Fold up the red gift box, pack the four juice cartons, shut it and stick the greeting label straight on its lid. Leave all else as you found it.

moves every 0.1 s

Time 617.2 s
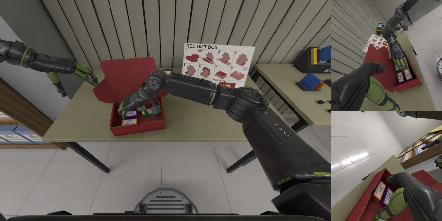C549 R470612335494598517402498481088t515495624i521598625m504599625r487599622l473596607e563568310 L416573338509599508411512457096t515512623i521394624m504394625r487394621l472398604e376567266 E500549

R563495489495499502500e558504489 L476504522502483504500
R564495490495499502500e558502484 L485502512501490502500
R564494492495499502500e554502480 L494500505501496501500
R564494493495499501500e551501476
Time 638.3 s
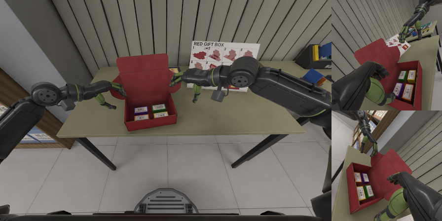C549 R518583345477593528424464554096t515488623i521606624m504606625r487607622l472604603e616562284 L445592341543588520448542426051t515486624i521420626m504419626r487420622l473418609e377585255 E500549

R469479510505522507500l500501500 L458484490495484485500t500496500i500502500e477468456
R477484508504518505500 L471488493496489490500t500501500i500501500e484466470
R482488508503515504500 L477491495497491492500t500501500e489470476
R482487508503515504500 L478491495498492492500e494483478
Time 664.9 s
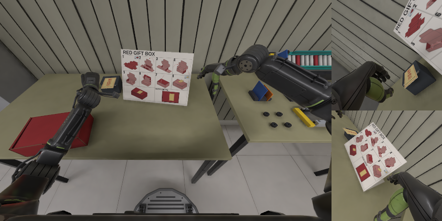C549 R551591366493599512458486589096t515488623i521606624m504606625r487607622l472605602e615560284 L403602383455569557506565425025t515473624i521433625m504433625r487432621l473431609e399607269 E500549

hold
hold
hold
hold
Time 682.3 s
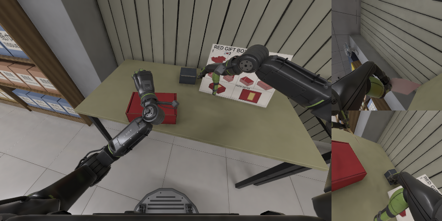C549 R551591366494599512458486589096t515488623i521606624m504606625r487607622l472605602e615560284 L475585367458542580499588453000t515461623i521451625m504449623r487453621l473450610e437619277 E500549

L536520479500502499500e521509489
L524517486500502500500
L511513492
L503506497
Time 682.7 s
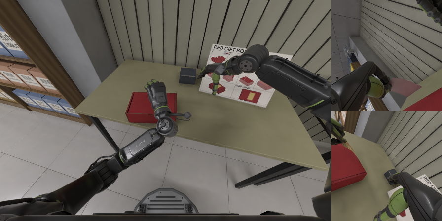C549 R551591366494599512458486589096t515488623i521606624m504606625r487607622l472605602e615560284 L486593360460542582498589454000t515461623i521451625m504449623r487453621l473450610e443622273 E500549

L500501498
L499499499
hold
hold
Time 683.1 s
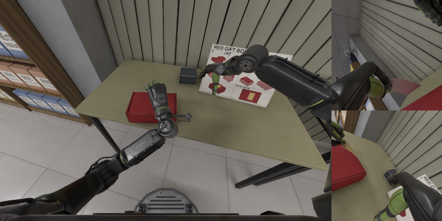C549 R551591366494599512458486589096t515488623i521606624m504606625r487607622l472605602e615560284 L487593360460542581498588453000t515461623i521451625m504449623r487453621l473450610e443622273 E500549

hold
hold
hold
hold
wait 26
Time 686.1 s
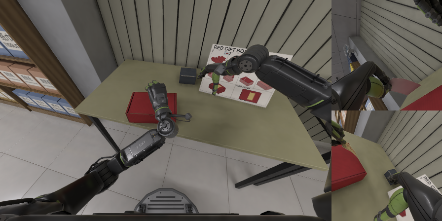C549 R551591366494599512458486589096t515488623i521606624m504606625r487607622l472605602e615560284 L487593360460542581498588453000t516461623i521451625m504449623r487453621l473450610e443622273 E500549

R492500498499495499500t500516501i500490501m500488500r500489500l500492504 L499503498
R485502497497490498500t500518501i500489501m500487500r500488500l500491505 L498507497
R477505497495485496500t500516501i500490501m500487500r500489500 L498512496
R472507497494481495500t500513500i500487500m500488500r500489500l500498501 L498514496
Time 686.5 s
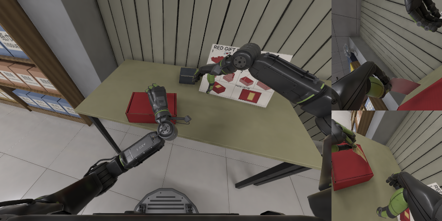C549 R544593365496600506442493581073t515505624i521595625m504592625r488594622l472596606e611560288 L486597359460542581497588453000t516461623i521451625m504449623r487453621l473450610e442623272 E500549

R469508497494478495500t500507500i500487500m500488500r500489500l500490503 L499516495
R469509498494478495500t500506500i500488500m500489500r500489500l500489503 L499515494
R470509500495479494500t500504500i500495500m500495500r500496500l500488502 L499514492
R470509501496479493500t500502500i500499500m500501500r500495500 L499514490
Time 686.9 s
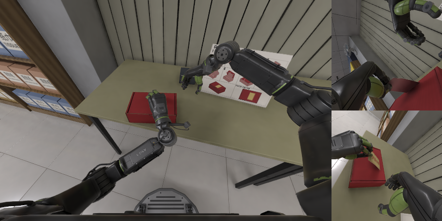C549 R531598365504600497418506558053t515513624i521581625m504580625r488583622l473582611e600561298 L486605356460542582497588453000t516461623i521451625m504449623r487453621l473450610e441625268 E500549

R469509502496480493500t501506500i500497500m500499500 L498514490
R468510503497483494500t500501500i500499500m500499500l500501499 L498514491
R471509503499490497500t500505500i500496500m500497500 L499512493
R477507503500496499500t500498500i500499500m500499500 L500508495e497501499
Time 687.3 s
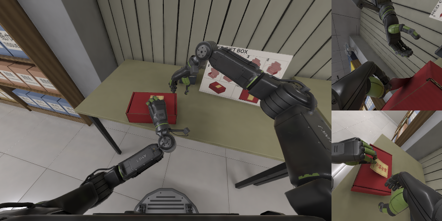C549 R519602366512599494409513539047t515517624i521579625m504580625r488580622l473582610e585561305 L486611353460542582498589454000t516461623i521451625m504449623r487453621l473450610e440626264 E500549

R488504501e489497505 L500504497
Ri500501500e498497501
R500498500501500500500t500499500
hold
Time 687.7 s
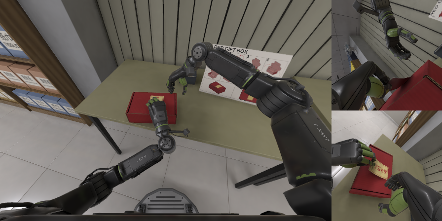C549 R517603367513599495409514538050t515514624i521579625m504579625r488580622l473582609e582560307 L486611353460542582497589454000t516461623i521451625m504449623r487453621l473450610e439626264 E500549

R498500499
R487504501 L500499501
R474509503 L501499503
R460514505 L501499505
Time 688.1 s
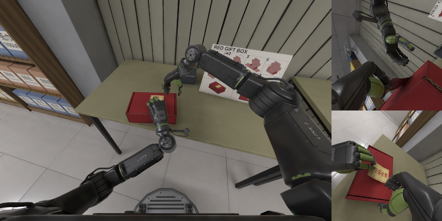C549 R509606368513599495409514538050t515514624i521579625m504579625r488580622l473582609e577561308 L486611354460542581497589454000t516461623i521451625m504449623r487453621l473450610e440626265 E500549

R454518506500500500500 L501499505
R464518504 L501498502
R482515501
R494510500 L501498499
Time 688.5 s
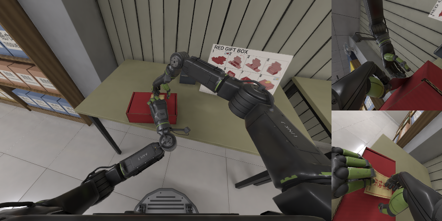C549 R497614370513599494409514538050t515514624i521579625m504579625r488580622l473582609e564565310 L487611355460542581498589454000t516461623i521451625m504449623r487453621l473450610e441626265 E500549

R499506499
R500502499 Lt502491497i499502499
R500500499
hold
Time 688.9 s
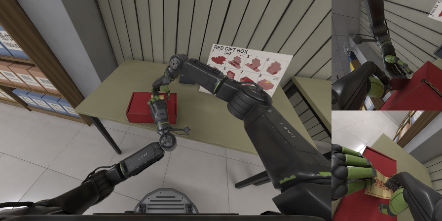C549 R496615370513599495409514538050t515514624i521579625m504579625r488580622l473582609e563566310 L487611355460542582498589454000t515461623i521450625m504450623r487453621l473450610e441626265 E500549

hold
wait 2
R501498499
hold
hold
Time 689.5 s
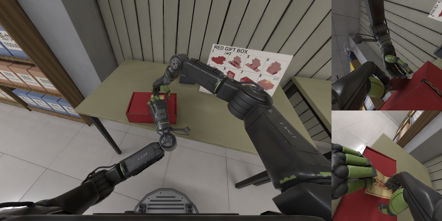C549 R497615370513599495409514538050t515514624i521579625m504579625r488580622l473582609e563566310 L487611355460542582498589454000t515461623i520450625m504450623r487453621l473450610e441626265 E500549

hold
R500500499
R500502498
R500503498
R501504498
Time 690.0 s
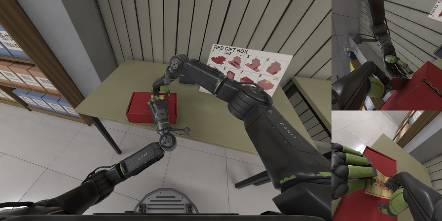C549 R496615370512599495409513538049t515514624i521579625m504579625r488580622l473582609e563566310 L487611355460542582497589454000t515461623i520451625m504449623r487453621l473450610e441626266 E500549

R501504499
hold
hold
R501504498m500501501 Lt502493498i501500500m500504498
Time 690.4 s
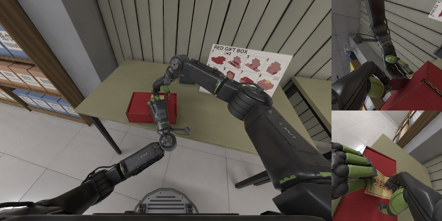C549 R496616370512599495408512538049t515514624i521578625m504579625r488580622l473582609e563566310 L487611355460542582497589454000t515461623i521451625m504449623r487453621l473450610e441626266 E500549

R501505498 Lt501498499i500501500m500501499
Lt500501500i500499500m500499500r500499500l500499500
Ri501502500m501502501 Lt500503500i500496501m500497500r500496500l500496500
Ri501502501 Lt500505500i500494501m500495500r500494500l500495500
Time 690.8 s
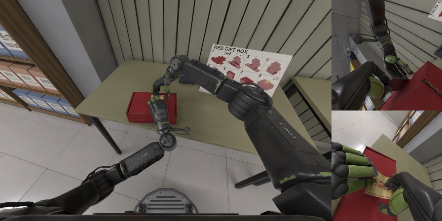C549 R496616371511599496408512538049t515514624i521578625m504578625r488580622l473582609e564567310 L487611355460542582497589454000t515464624i521450625m504448623r487450621l473448610e441626266 E500549

Lt500513500i500480500m500487501r499480502l499483501
Ri500503501m500503501 Lt500515501i500482501m500488502r500483501l500486500
Lt500514501i500488499m500491502r500489500l500491499
Ri500503500 Lt500509500r501497499l501495499
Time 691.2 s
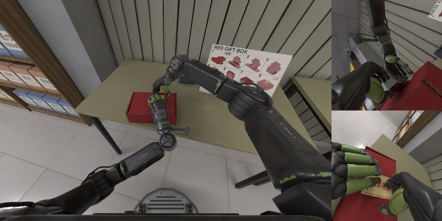C549 R496615371511599495409512539049t515514624i521579626m504579625r488580622l473582609e564567310 L487611355460542582497589454030t515479624i521433626m504435625r487433622l472434609e441626266 E500549

Li500500499
Lm500499500l500497500
Ri500503500 Lt500499500
Rm500503501 L500498499t500498500
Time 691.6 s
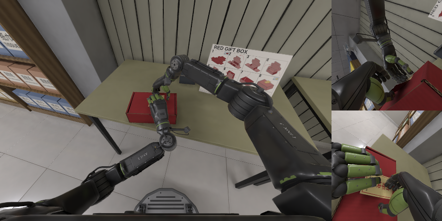C549 R496616371511599495408512538049t515514624i521579625m504579625r488580622l473582609e564567310 L487611356460542582497589454033t515481624i521434625m504434625r488433622l473431609e441626266 E500549

Lt500497500
L499497499t500496500
Ri500504500m499504501 Lt499496500
L500498499t499496500
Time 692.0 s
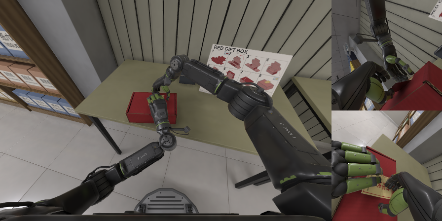C549 R496616371511599496408512538049t515514624i521579625m504579625r488580622l473582609e564567310 L487610355460542582497589454028t516477624i521434625m504434625r488433622l473431609e441626266 E500549

L500498499
L500498497
L499498493t499499500
Ri500504501 L499498489
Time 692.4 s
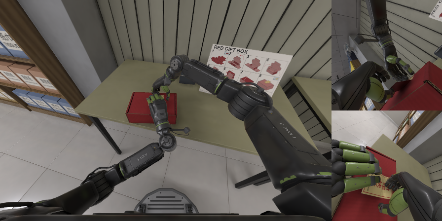C549 R496616370511599495408512538049t515514624i521579625m504579625r488580622l473582609e564567310 L487610354460542582498589454027t517476625i521434625m504434625r488433622l473431609e441626265 E500549

Rm500504502 L499497486t497498500
R502505499 L499497484499500499500
L494495483499502498500
Rm500504501 L485494486498505498500t500498500
